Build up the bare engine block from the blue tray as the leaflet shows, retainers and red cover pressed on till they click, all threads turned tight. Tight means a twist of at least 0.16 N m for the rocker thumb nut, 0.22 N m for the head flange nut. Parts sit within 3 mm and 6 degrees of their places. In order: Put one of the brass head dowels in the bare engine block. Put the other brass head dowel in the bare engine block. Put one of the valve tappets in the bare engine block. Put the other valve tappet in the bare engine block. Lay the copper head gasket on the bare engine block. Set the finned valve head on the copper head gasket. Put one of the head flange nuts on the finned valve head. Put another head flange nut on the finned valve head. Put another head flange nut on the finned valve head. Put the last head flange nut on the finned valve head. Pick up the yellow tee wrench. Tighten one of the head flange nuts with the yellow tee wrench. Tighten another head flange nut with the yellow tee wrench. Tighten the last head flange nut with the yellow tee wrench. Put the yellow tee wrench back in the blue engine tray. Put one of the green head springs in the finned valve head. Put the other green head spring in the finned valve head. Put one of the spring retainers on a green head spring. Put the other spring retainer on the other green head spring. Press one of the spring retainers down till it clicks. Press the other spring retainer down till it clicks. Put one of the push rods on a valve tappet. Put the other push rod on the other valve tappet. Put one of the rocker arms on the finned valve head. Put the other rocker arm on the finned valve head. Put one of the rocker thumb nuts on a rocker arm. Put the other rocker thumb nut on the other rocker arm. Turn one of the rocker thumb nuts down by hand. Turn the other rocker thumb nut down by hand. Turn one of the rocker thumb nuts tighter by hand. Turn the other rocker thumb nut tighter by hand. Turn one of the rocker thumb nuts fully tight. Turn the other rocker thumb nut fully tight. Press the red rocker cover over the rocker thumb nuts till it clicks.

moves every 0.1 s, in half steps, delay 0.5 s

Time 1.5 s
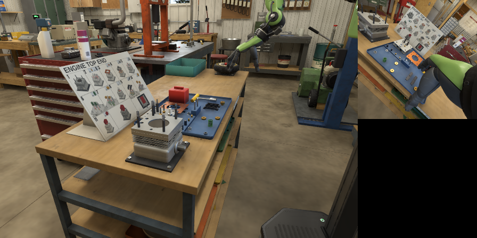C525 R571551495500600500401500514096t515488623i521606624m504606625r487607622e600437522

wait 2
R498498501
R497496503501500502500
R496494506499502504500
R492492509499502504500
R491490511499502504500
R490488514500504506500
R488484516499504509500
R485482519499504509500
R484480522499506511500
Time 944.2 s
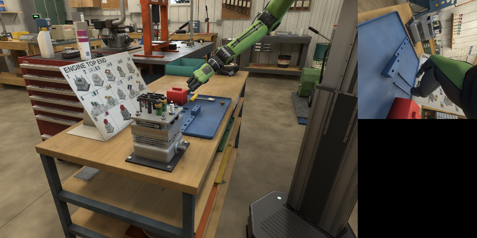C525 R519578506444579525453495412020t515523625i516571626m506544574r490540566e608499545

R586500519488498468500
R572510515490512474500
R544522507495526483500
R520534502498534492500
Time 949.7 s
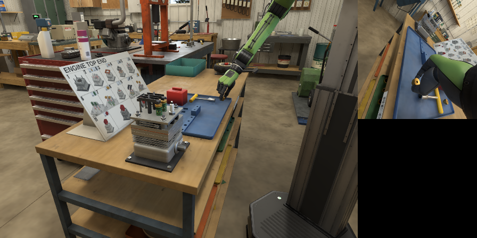C525 R555592518478597512433494426009t515530624i516562625m506545562r490542556e622490553

R501484502500492500500
R496470499501484502500
R474472491502486506500
R448482483506494511500
R421492471507506515500
R405500459507518517500
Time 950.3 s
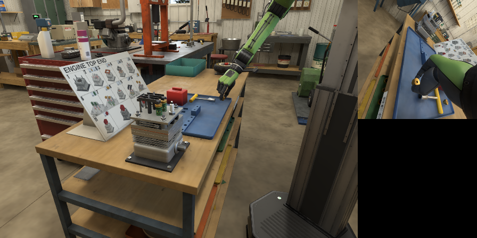C525 R556592518479597512433494426009t515530624i516562625m506545562r490542556e621490553

R400504450507524517500
R400502444506524513500
R403498434506522511500
R408494429502520508500
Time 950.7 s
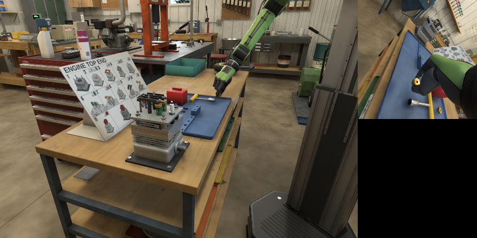C525 R548587516472595513439493421009t515530624i516562625m506545562r490542556e617487555

R414486422501518504500
R419480419500516500500
R426474414497514499500
R435472414495512497500
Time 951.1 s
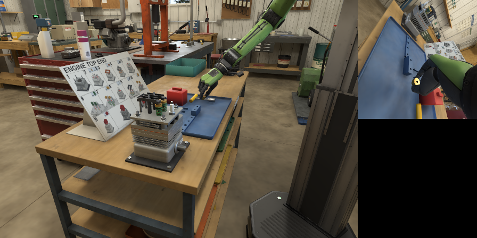C525 R524587504465591524426489433009t515530624i516562625m506545562r490542556e612505539

R440466412495508497500
R446462410496506495500
R451456406496504495500
R456452407494502494500
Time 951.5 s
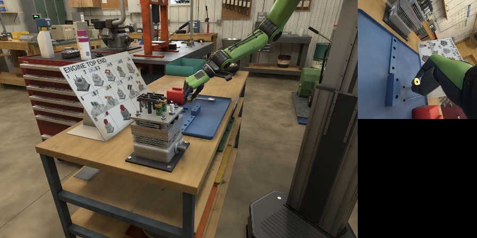C525 R507583487468591528419489443009t515530624i516562625m506545562r490542556e602516521

R460450408494500494500
R463446409494498494500
R467442410494498494500
R471438410494496494500
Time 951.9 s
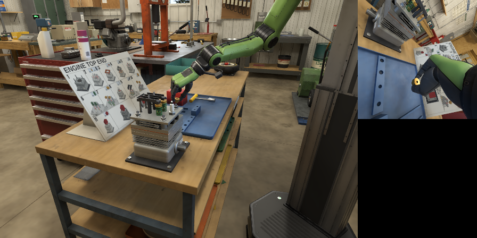C525 R497577470472592527416490447009t515530624i516562625m506545562r490542556e595520508

R476434411494494496500
R480432412494494496500
R485430414494492494500
R488428416494492496500
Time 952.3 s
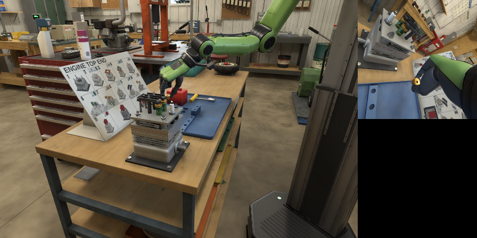C525 R488566450476594523415491448009t515530624i516562625m506545562r490542556e585520491

R491440425496490495500
R494460437497490497500
R497492457
R500518479497496499500
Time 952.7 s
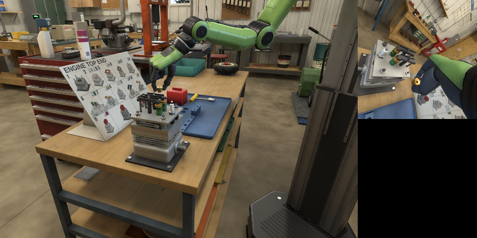C525 R484552431479596518417492445009t515530624i516562625m506545562r490542556e576515476

R502520493
hold
R500502500500500500500
hold
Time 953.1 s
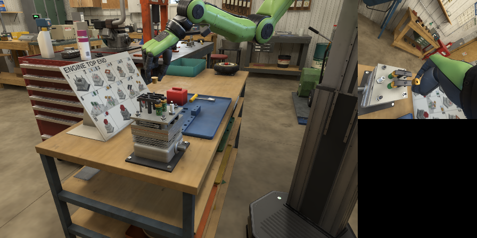C525 R482541416481597514421493439009t515530624i516562625m506545562r490542556e570509464

hold
Rt502511497r500501499
hold
hold
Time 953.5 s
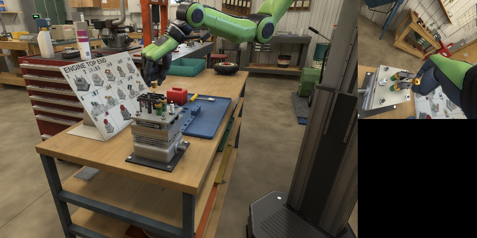C525 R482544415481597513421493439009t515530624i516562625m506545562r490542556e570509462

R500508500
R498516501
R500514500
hold
hold
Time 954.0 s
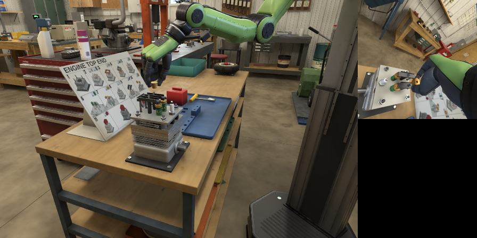C525 R482544415481597514421494439009t516530624i516562625m506545562r490543556e570509462

R500500500
hold
hold
hold
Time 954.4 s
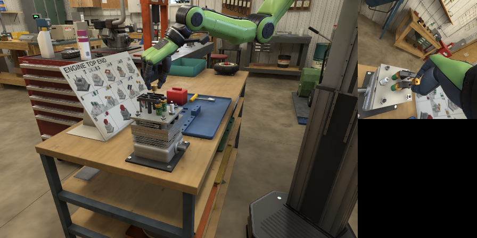C525 R482547415481597514421494439009t516530624i516562625m506545562r490543555e570509462

R500502500
R500506500
R500508500
R500506500
hold
R500504500
hold
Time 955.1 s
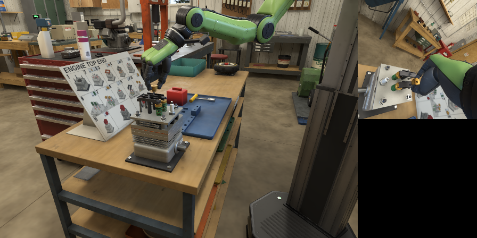C525 R482547415481597513421493439009t516530624i516562625m506545562r490543555e571509462

hold
hold
R499500503
R499498503
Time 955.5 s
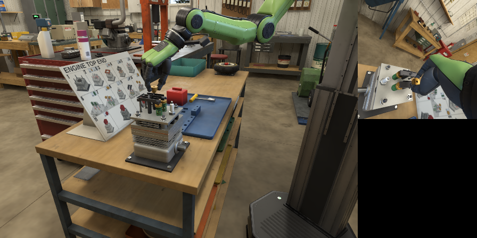C525 R482548415481597513421493439009t516530624i516562625m506545562r490543555e571509462

R499502503
R500506500
hold
Rt500511498
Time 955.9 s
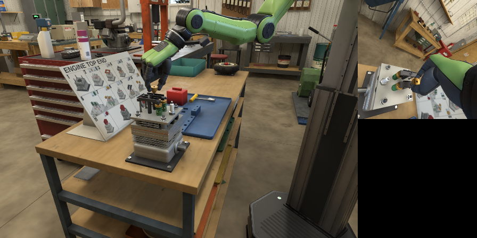C525 R482548415481597513421493439009t516530624i516562625m506545562r490543555e571509462

hold
hold
hold
R500506500
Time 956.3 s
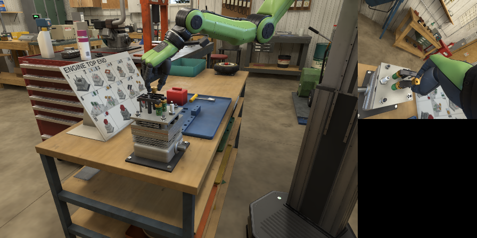C525 R481549415482597514421494439009t516530624i516562625m506545562r490543555e571509462

R500510500
hold
hold
R500500500
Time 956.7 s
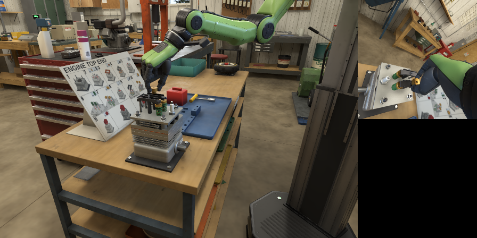C525 R481548415481597514421494439009t515530625i516562625m506545562r490543555e571509462

hold
Rt501508498i501491498
Rt500503499i500497499
Rt500499500i500501500
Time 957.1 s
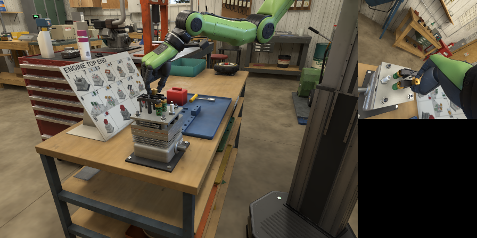C525 R481550415481597514421494439009t515530625i516562626m506545562r490543555e571509462

Rt500498500i500502500
Rt500497500i500503500
Rt500496500i500504500
Rt500495500i500505500m500499505r500498504
Rt500497500m500498507r500497506
Rm500499508r500498507
Rm500500506r500499506
R502498499m500500504r500500504
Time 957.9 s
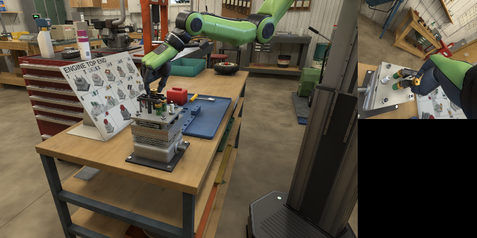C525 R481550415481597514421493439013t515527625i516566626m506545562r490543555e571509462

R502484499
R500470500m500500502r500500501
R500474500
R500490500r500500501
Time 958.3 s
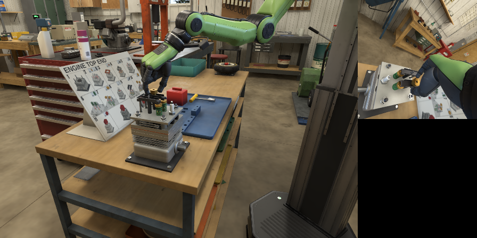C525 R481550415481597514421493439018t515523625i516570626m506543570r490541562e571509462

hold
hold
hold
R498472501500502500500i499501500
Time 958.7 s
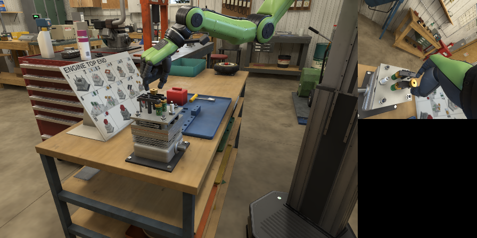C525 R481546415481597514421493439018t515523625i516570626m506543574r490540565e570509462

R496442501499504498500
R497426509499508496500
R498432521499514492500
R497464537498522488500
R495502550499528484500
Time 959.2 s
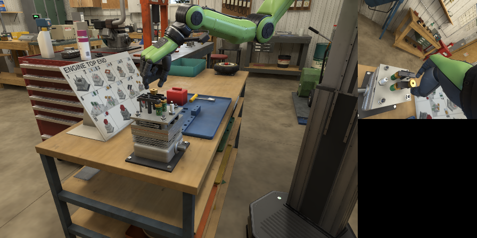C525 R481544415482597514421494439019t515523625i515570626m506543574r490540566e570509462

R495534558498532482500
R495546563498534482500
R497552564499534484500
R498550566500534485500
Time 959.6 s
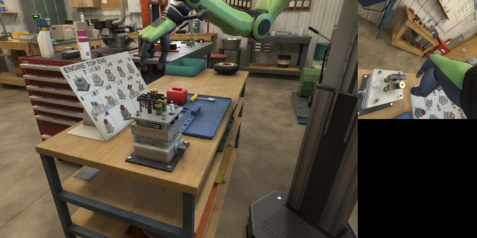C525 R481531418486598514416496445019t515523625i515571626m506543574r490540566e567506462

R500548567500536485500
R500546571500536487500
R500544571501536489500
R502540571501536489500
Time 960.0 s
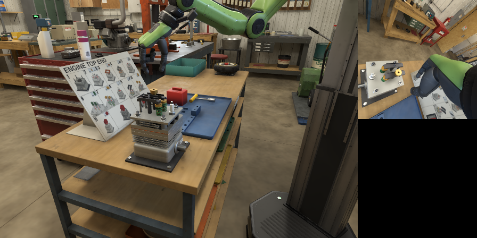C525 R481540432505599514405509470019t515523625i515571626m506543574r490540566e564505469

R504538572501538491500
R507536573501538491500
R507534575504538492500
R507532575504536492500
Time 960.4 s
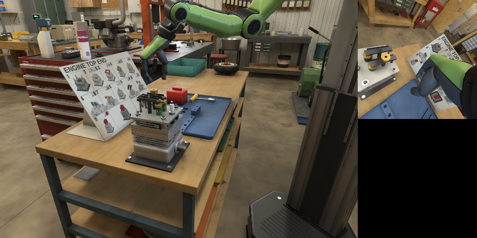C525 R481549445516598511402517492019t515523625i515571626m506543574r490540566e563505474

R508530577504536494500
R510528577505538496500
R512526578505538496500
R512524578506538498500
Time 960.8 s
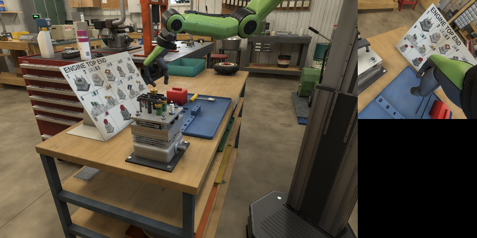C525 R482558462526596505406524523019t515523625i515571626m506543574r490540566e562505482

R515522579506538498500
R517518579508538498500
R517516579508536499500
R517514581509536501500
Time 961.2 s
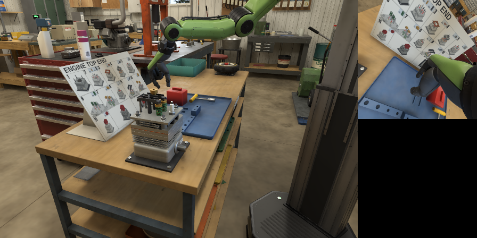C525 R484564478531595500417527549019t515523625i515571626m506543574r490540566e561504488

R519512580509536501500
R521510579511538501500
R523508579511538503500
R523506579511536503500
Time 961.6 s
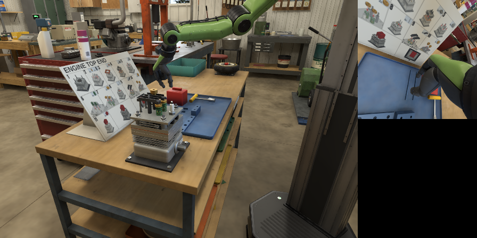C525 R487568492531595497432525569019t515523625i515571626m506543574r490540566e561503492

R526504580511536503500
R527502578512536505500
R527498579514536506500
R529496579514534506500
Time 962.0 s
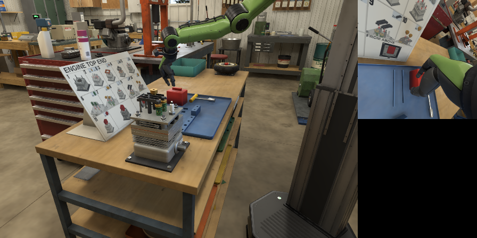C525 R491571509529596495454519587019t515523625i515571626m506543574r490540566e560501498

R531496578514534506500
R531498578514530506500
R528506569514514506500
R524518555513496506500
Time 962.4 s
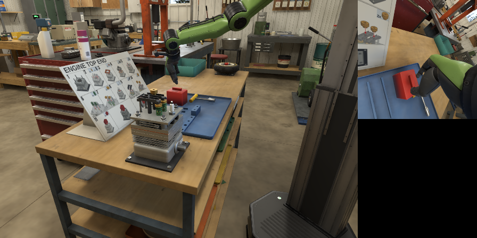C525 R496572528524597496482508598019t515523625i515571626m506543574r490540566e560499505

R515528533508480504500
R508532512503468501500
R504532499501462502500
R503530497500460500500
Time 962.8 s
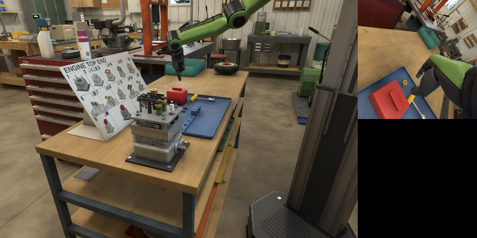C525 R502572545520598502501497600019t515523625i515571626m506543574r490540566e562497511

R501526497500462500500
R500526500500462500500
R499526498500462500500
R501524497500462500500
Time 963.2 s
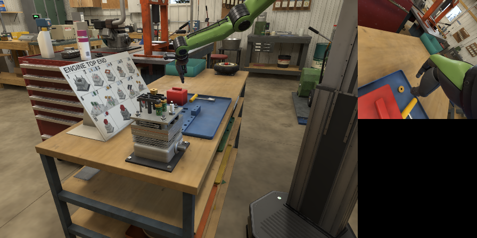C525 R504578549517598508484494599019t515523625i515571626m506543574r490540566e567501515

R499524496498462501500
R499526498498462501500
R501526497498464501500
R504524499500466500500
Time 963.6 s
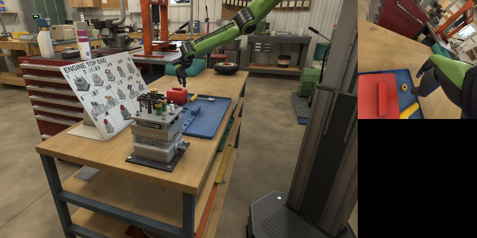C525 R504583550514598513457494590019t515523625i515571626m506543574r490540566e575504520

R502518499500472500500
R502514499501480502500
R502508499501490502500
R500504500500496500500
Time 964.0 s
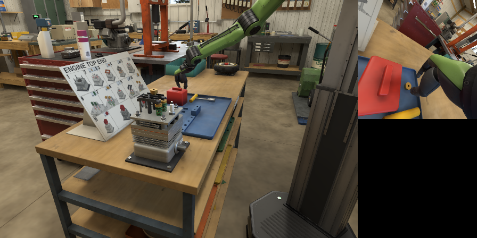C525 R504589549510598516433495574019t515523625i515571626m506543574r490540566e580506523

hold
hold
hold
R502500499497506503500
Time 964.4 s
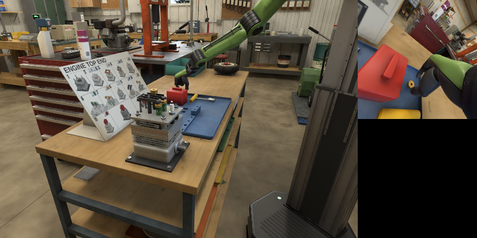C525 R504592549506598517421494561019t515523625i515571626m506543574r490540566e584506525

R500502500495512504500
R500504500495512504500
R500502500495512504500
R500504500496510506500
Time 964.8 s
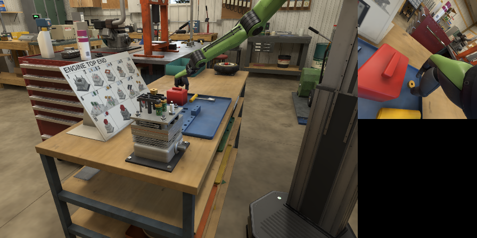C525 R504593549506598518420494560019t515523625i515571626m506543574r490540566e584506525

R500504500495506504500
R500508500499498503500
R499510498500490500500
R499512498500486500500
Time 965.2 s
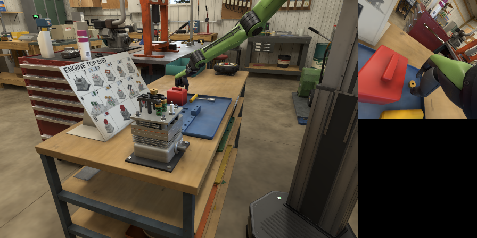C525 R504593549505599514426494567019t515523625i515571626m506543574r490540566e583507524

R500514500500486500500
R502514499500486500500
R502510499500490500500
hold
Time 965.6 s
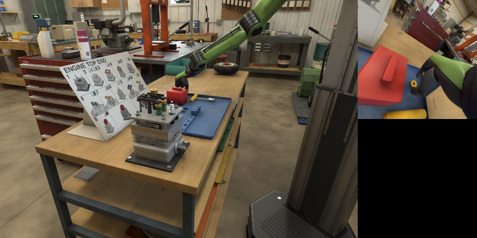C525 R504595549503599511427494568019t515523625i515571626m506543574r490540566e583507524

R500502500500498500500
hold
hold
hold
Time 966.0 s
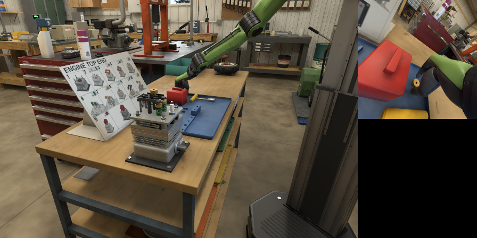C525 R504598549502599512420494560019t515523625i515571626m506543574r490540566e583507523

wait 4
Rt500507500i500493500
hold
Rt500507499i500492499
Rt500506499i501492499
Rt500502499i500496499
Rt501507498i501493498m500500499r500500499
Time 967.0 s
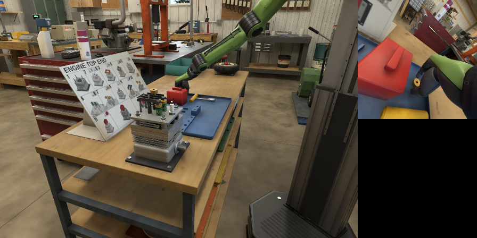C525 R504598549502599512419494559019t515523625i515571626m506543574r490540566e583508522

Rt501511497i502490497m500500497r500500497
Rt501512497
Rt501511497m500500497r500500497
Ri501490497m500500497r500500497
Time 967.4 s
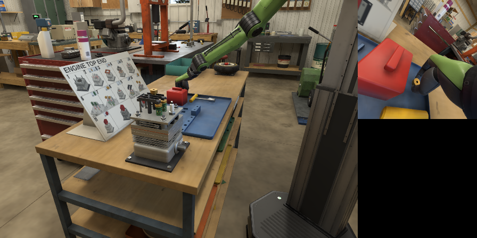C525 R504598549502599512419494559009t515529625i515564626m506543574r490540566e583508522

Rm500500497r500500497
hold
Rm500500497r500501497
hold
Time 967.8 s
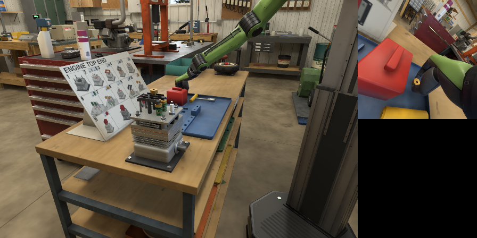C525 R504598549502599512419494559008t515530624i516563625m507543572r490541563e583508522

Rm500500497r500501497
R499498498500502500500
R499494498500504500500m500500497r500501498
R500492500500506500500
